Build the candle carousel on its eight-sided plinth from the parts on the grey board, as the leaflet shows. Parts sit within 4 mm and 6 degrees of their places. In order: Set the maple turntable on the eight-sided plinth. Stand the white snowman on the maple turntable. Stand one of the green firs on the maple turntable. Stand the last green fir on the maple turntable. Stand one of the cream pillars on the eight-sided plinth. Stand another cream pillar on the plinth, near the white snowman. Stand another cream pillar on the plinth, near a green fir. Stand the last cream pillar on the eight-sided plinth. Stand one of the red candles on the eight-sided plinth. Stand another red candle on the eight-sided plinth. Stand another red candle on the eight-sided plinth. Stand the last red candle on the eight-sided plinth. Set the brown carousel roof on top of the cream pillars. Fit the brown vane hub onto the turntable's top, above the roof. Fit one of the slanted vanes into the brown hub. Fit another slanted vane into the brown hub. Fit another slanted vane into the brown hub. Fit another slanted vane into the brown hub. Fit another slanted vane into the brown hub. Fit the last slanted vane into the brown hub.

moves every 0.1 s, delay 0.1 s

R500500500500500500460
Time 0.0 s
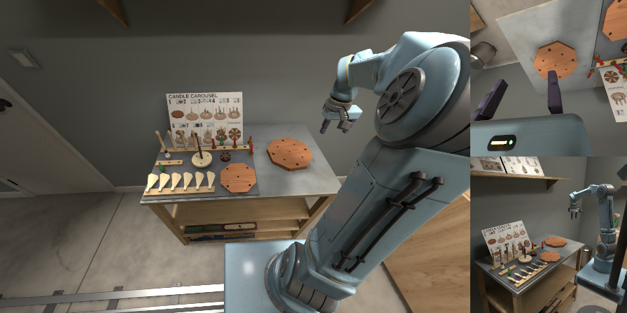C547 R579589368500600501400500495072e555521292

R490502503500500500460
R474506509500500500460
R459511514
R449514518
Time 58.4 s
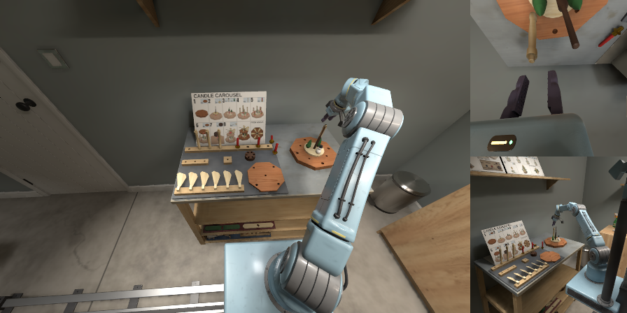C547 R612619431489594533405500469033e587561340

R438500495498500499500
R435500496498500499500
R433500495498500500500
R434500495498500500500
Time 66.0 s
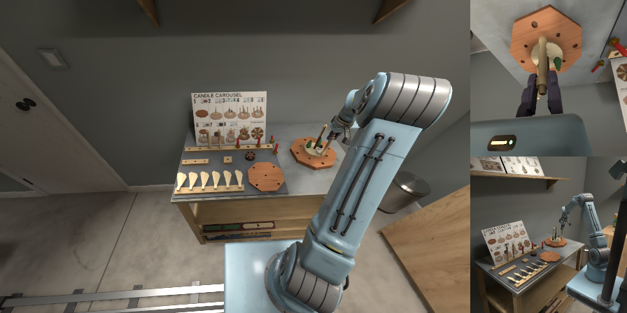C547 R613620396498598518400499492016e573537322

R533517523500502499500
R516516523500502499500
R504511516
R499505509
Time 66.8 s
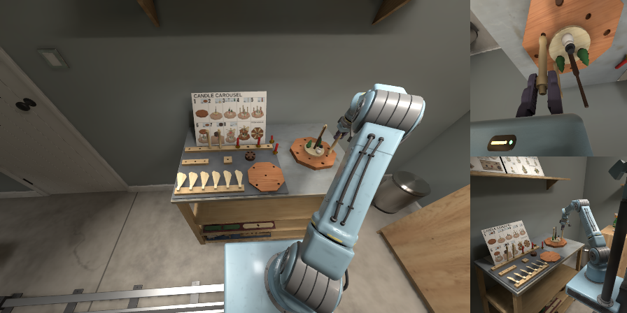C547 R625627406499598518400500495016e583550332

R499503501
R500505501
R500505501
R500505500
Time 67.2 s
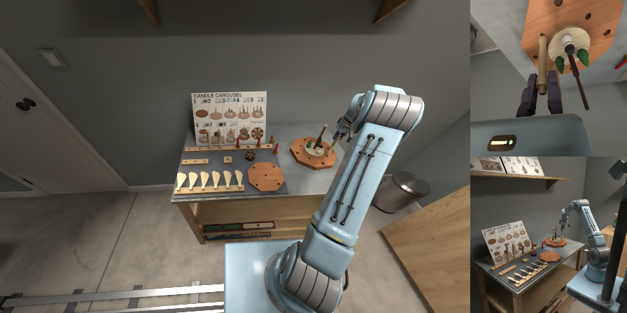C547 R624629406499598518400500495016e583550332

R500505500
R500505500
R500504500
R500504500
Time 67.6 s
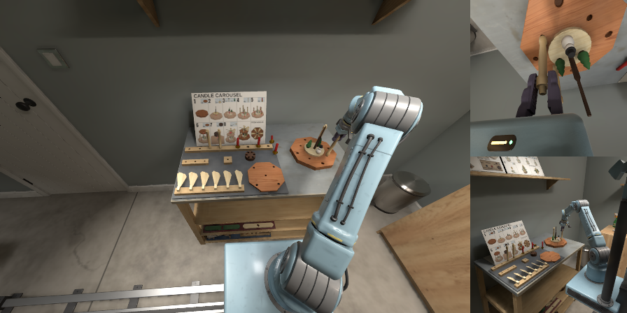C547 R624631406499598518400500495016e584551333

R500505500
R500506500
R500505500500500501500
R500504500
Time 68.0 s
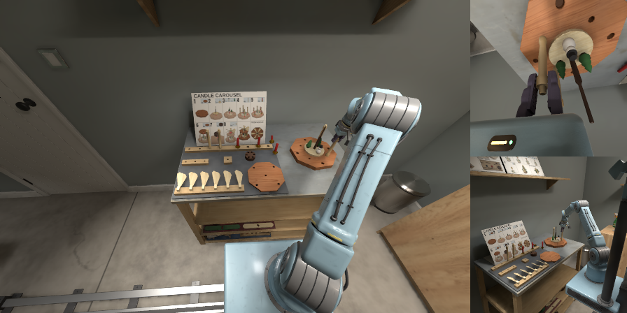C547 R624633406499598518400500495016e584552333

hold
hold
R500501500500500500510
R500500500
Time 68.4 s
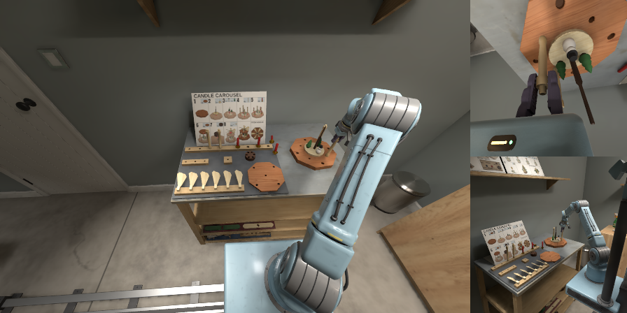C547 R625633406498598518400499495016e584552334

R499499500
R499496500
R499486500
R500475500
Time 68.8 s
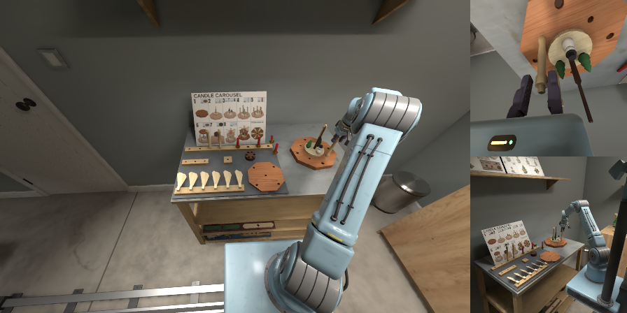C547 R624632406498598518400499495026e584551333

R500469500
R496472501500500500507
R479483502499500500500
R461494504498500500500
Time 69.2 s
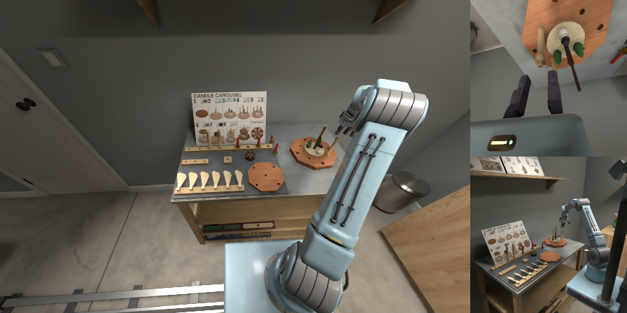C547 R622620406499598518400500495033e582548331

R448499506498500500500
R442500506498500500500
R439500506498500500500
R439500506498500500500
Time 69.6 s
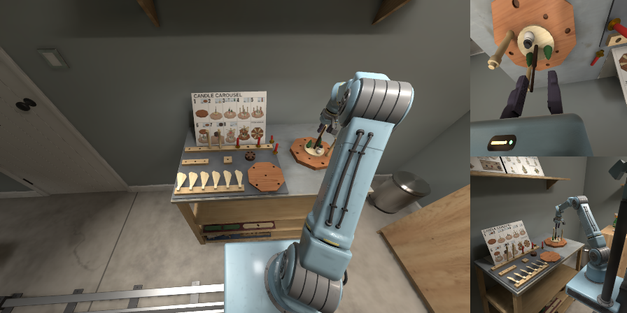C547 R599619408499599515400499495033e570543330

R439501506497500500500
R439500506
R439500506498500500500
R438500506498500500500
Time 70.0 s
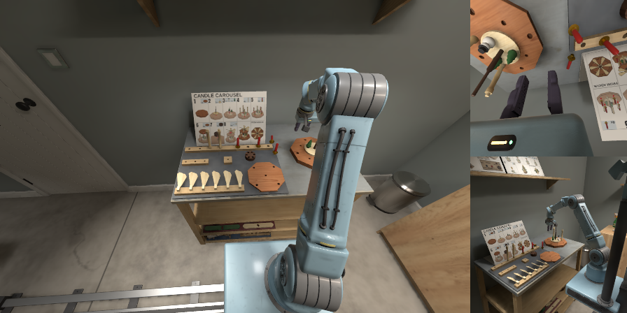C547 R572619411499599512400499495033e557540330

R438500507497500500500
R439500506
R439501506498500500500
R439500506498500500500
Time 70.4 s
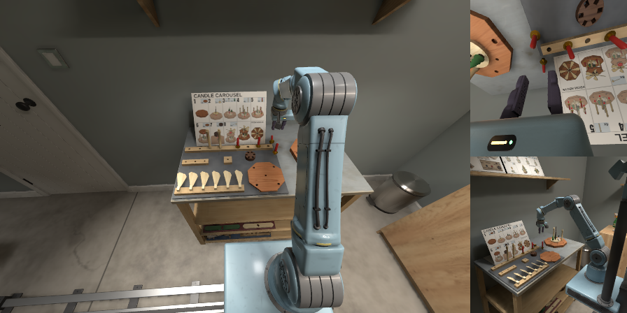C547 R547619413499600509400499495033e544540332

R438500507498499500500
R438500507498499500500
R439501507498500500500
R438501506498500500500
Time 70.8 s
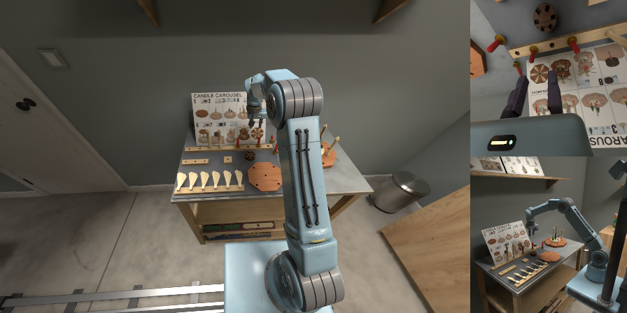C547 R517619416499600505400499495033e532545336

R438500506498500500500
R439500506498500500500
R441501506498500500500
R446502505498500500500
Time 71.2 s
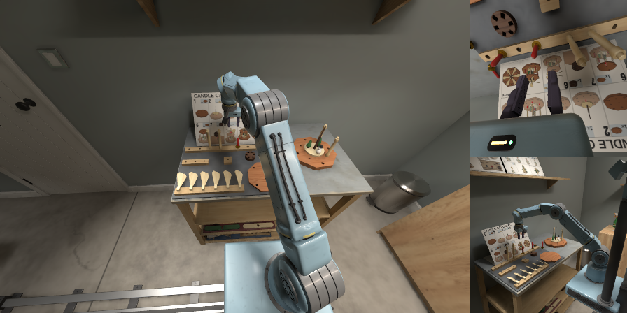C547 R490619418499600502400499495033e518554341

R462506504
R479510503
R492507501499500501500
R497503500
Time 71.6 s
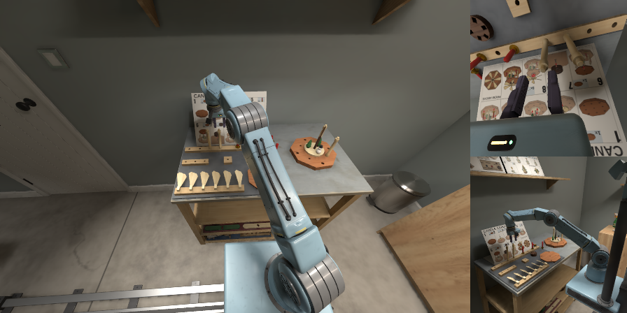C547 R475622420499600500400499495033e508564345

hold
hold
R500509500501500500500
R501517501
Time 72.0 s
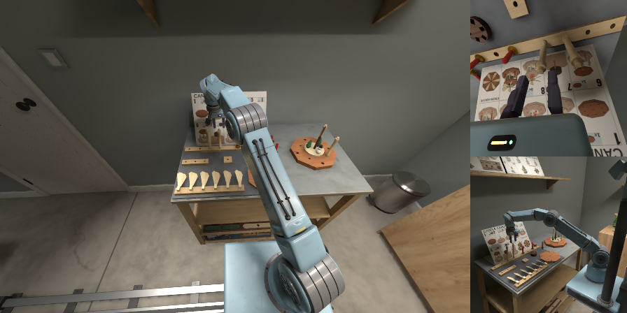C547 R475623420499600500400499495033e508565346

R501520501
R501519500
R502514499
R502509500
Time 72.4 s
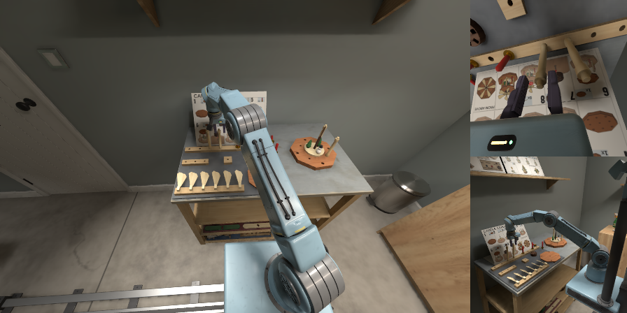C547 R475631420499600500400499495033e508566346

hold
R500501500
R500500500500500500467
R501500500
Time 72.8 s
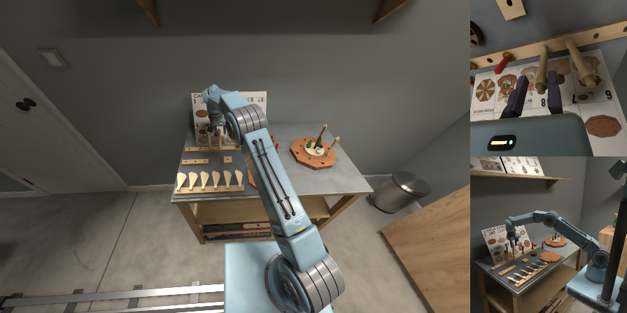C547 R476633420499600500400499495033e508566346

hold
hold
hold
hold
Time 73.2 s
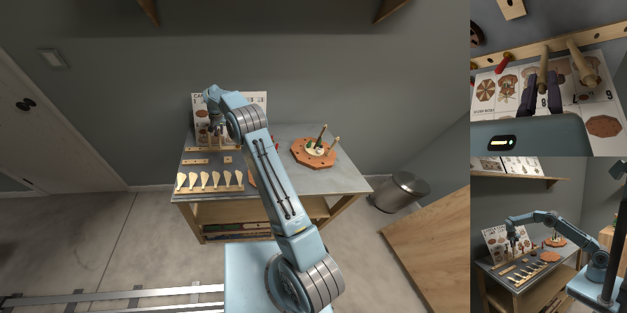C547 R476633420499600500400499495016e508566346

hold
hold
R500491500
R500483500
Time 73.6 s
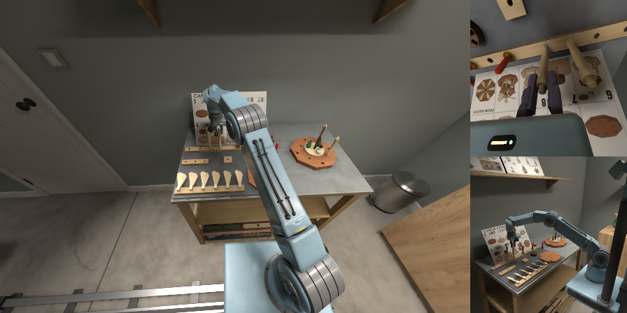C547 R476633420499600500400499495016e508566346

R500479500
R500478500
R503469500
R509460500
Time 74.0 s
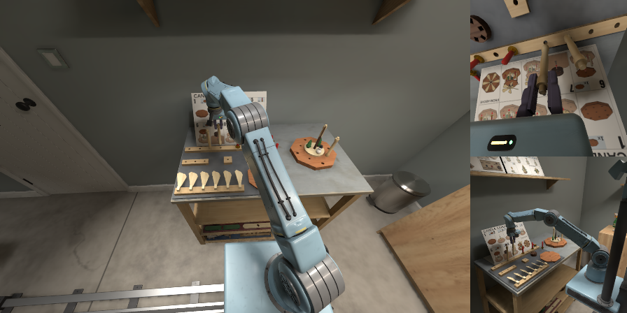C547 R476623420499600500400499495016e508564345

R525459501
R540464502
R553477503
R558491503
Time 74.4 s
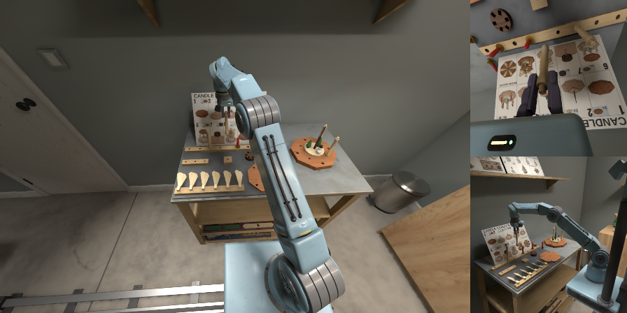C547 R489606421499600501400499495016e514558344

R560499503
R560499502
R561500502
R561500503
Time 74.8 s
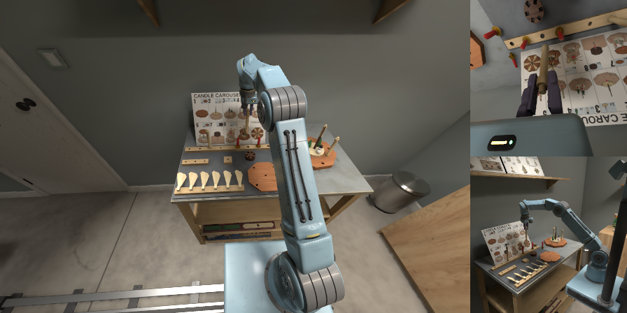C547 R516605422499600500400499495016e528551342

R560501503
R560502503
R560506502
R559510502
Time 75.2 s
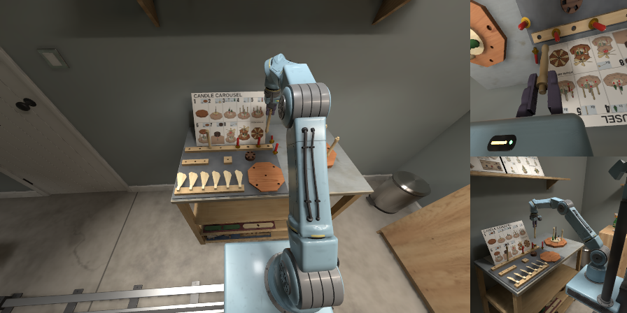C547 R543606424499600501400499495016e540549342

R558514503
R557518503
R555523502
R554525502
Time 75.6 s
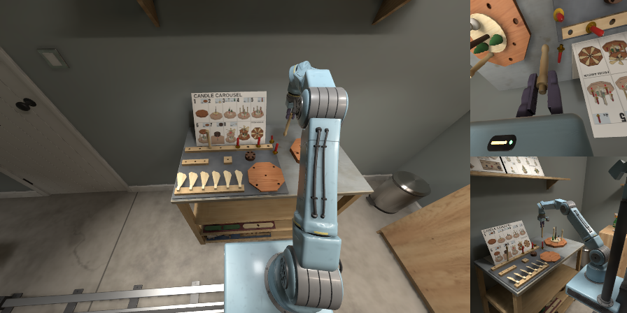C547 R569613425499600500400499495016e553552344

R550527502
R545527503
R534521502
R523515501
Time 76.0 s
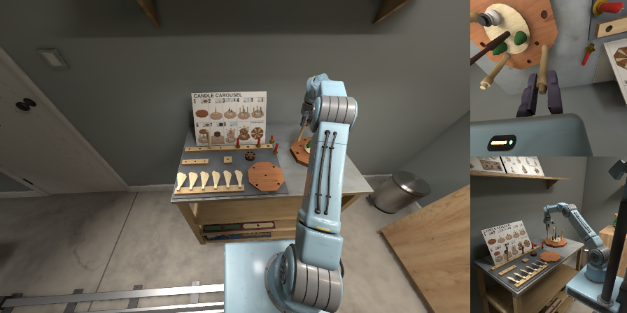C547 R590625426499600500400499495016e565560348

R510507500
R503502500
hold
hold
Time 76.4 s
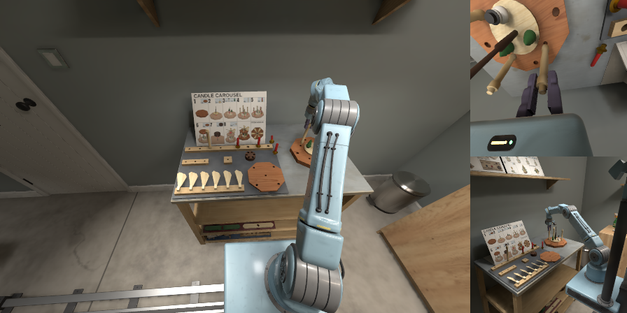C547 R594627426499600501400500495016e568563350

R500501500
R500503499
R499505499
R499505499
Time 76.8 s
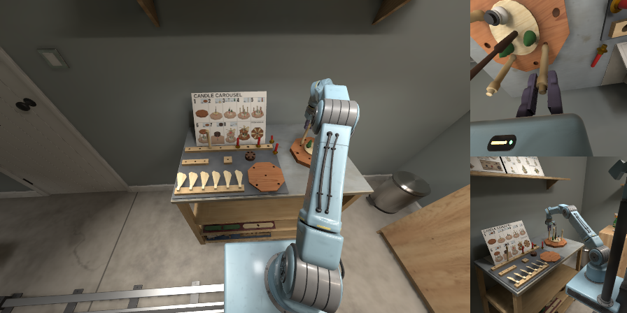C547 R594628426499600501400499495016e568563350

R500505500
R500504500
R500504500
R500504500
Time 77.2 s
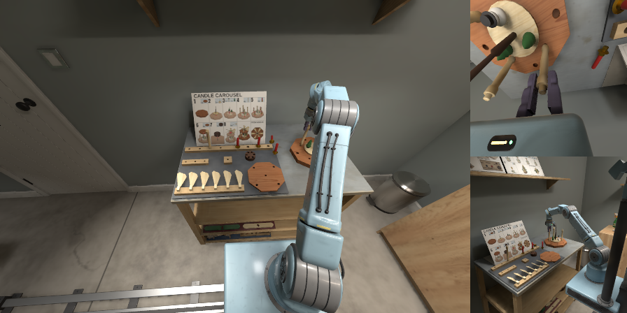C547 R594630426499600501400499495016e568563350

R500505500
R500505500
R500506500
R500505500
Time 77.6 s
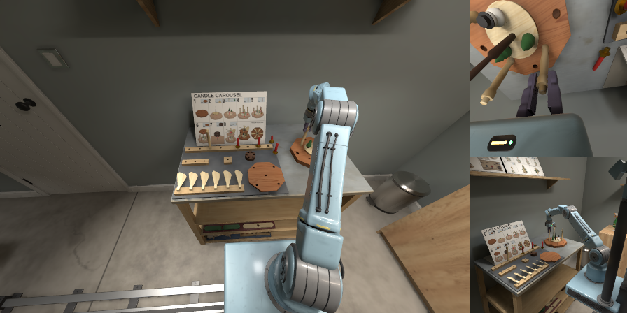C547 R594633426500600501400500495016e568564350

R500504500
R500503500
hold
hold
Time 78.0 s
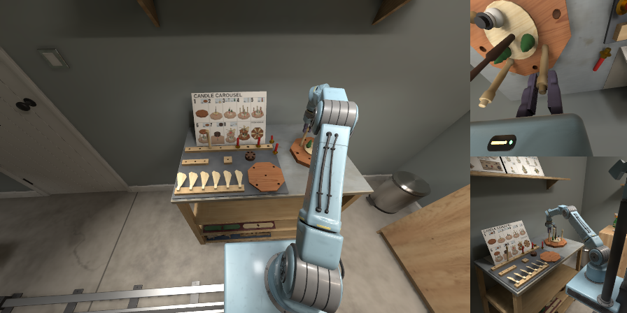C547 R594633426500600501400500495016e568564350

R500501500500500500510
R500500500
R499498500
R498496500
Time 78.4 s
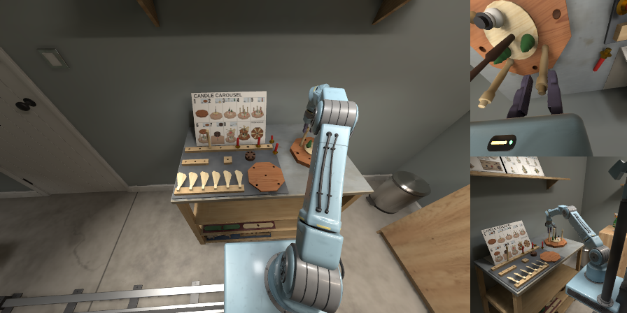C547 R594633426500600501400500495026e568564350

R499487500
R500476500
R500470500
R496472500500500500507
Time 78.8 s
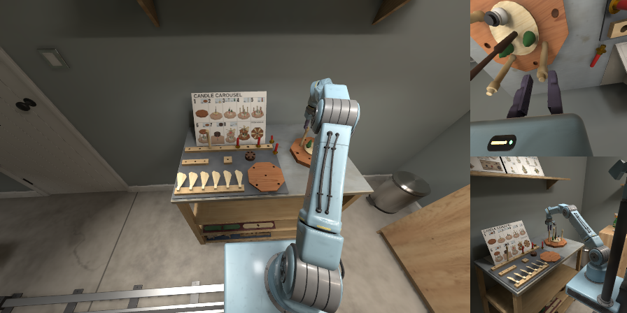C547 R594628426500600501400500495026e568562349

R480483499
R462495498
R448500499
R442500498
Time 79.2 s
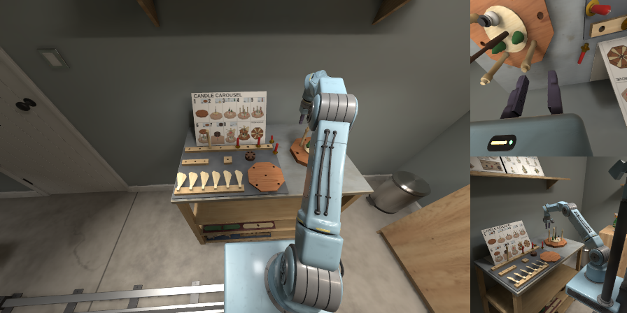C547 R582620425500600501400500495033e563557347

R440500497
R440500497
R440500498
R440499498
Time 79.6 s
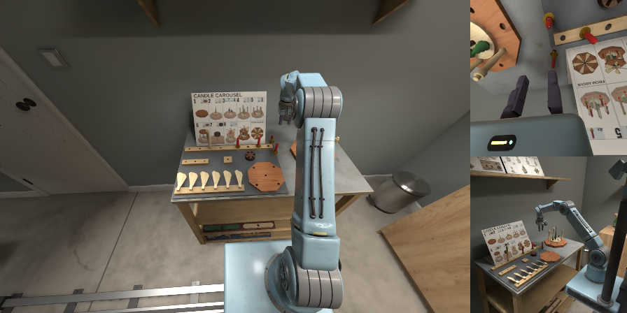C547 R555620424500600501400500495033e549552344

R439500497
R439501497
R440500498
R440500498
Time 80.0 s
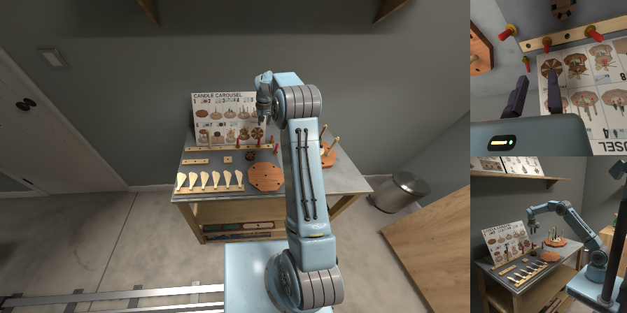C547 R528620422500600501400500495033e536551343

R439500498
R439500498
R440500498
R440501497
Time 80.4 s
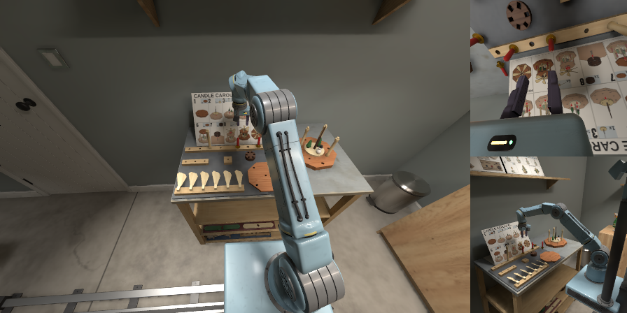C547 R502620421499600500400499495033e523554343

R438501497
R440500498
R442500498
R448501498
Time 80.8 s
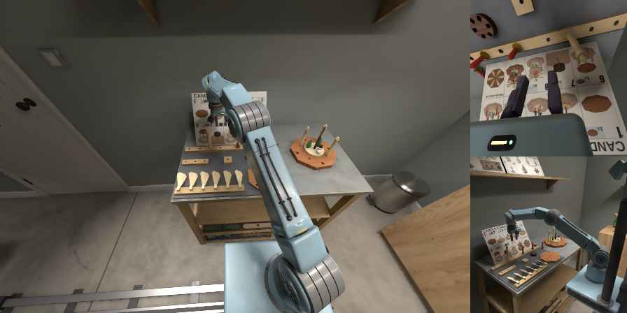C547 R475620420499600500400499495033e509563345

R462505498
R477508499
R490505500
hold
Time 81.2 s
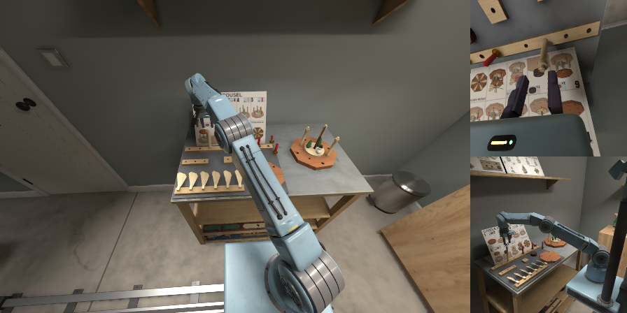C547 R460622419499600500400499495033e499575347

hold
hold
R501509500499500500500
R502518500
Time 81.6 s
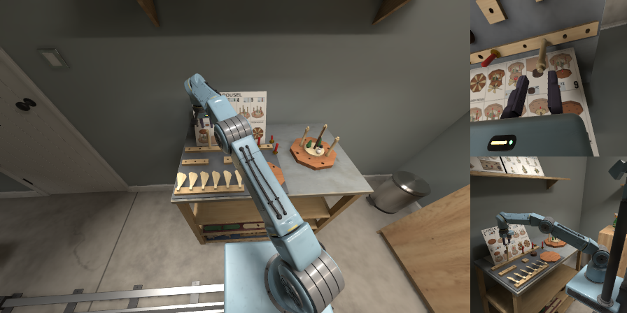C547 R460622419499600500400499495033e499575347

R502522501
R501520500
R501516500
R502510500
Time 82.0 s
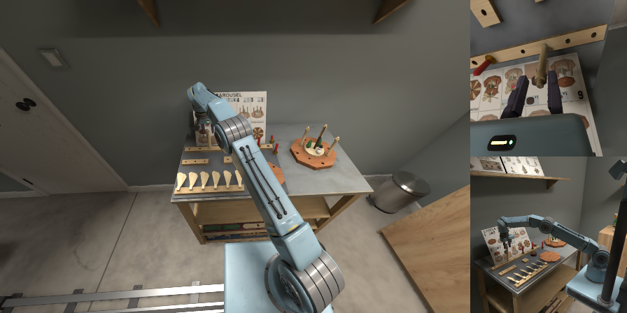C547 R461631419499600499400499495033e499576348

R502504500
hold
hold
R500500500500500500467
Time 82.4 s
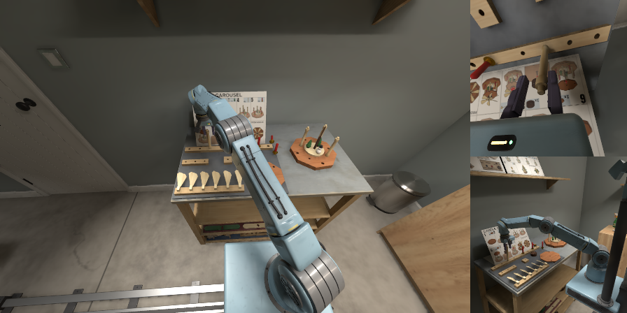C547 R461633419499600499400499495033e499575348

hold
R501500500
hold
hold
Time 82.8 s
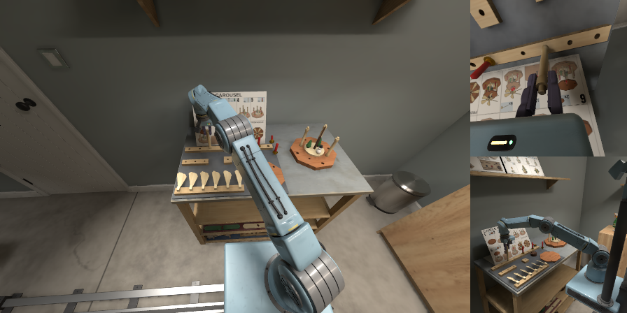C547 R461633419499600499400499495016e499575348

hold
hold
hold
R500491500
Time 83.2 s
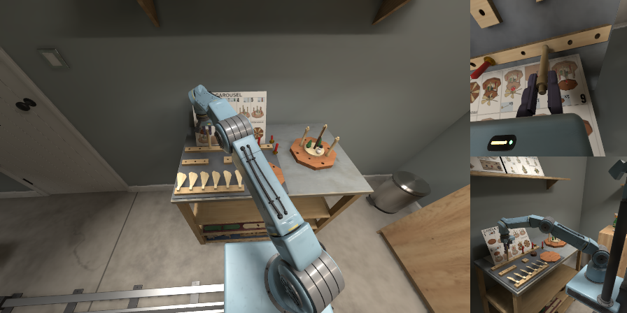C547 R461633419499600499400499495016e499575348

R500482500
R500479500
R502480500
R518477497
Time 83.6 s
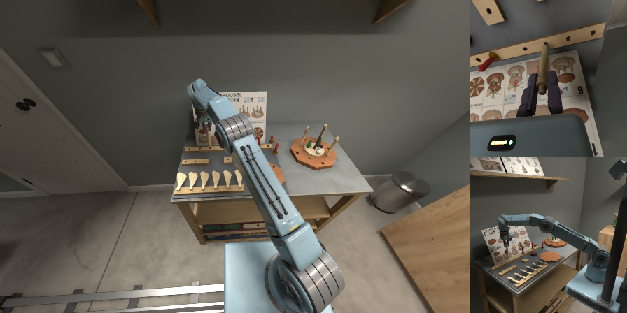C547 R462626419499600499400499495016e500575347

R536474495
R551473493
R558478492
R562484490
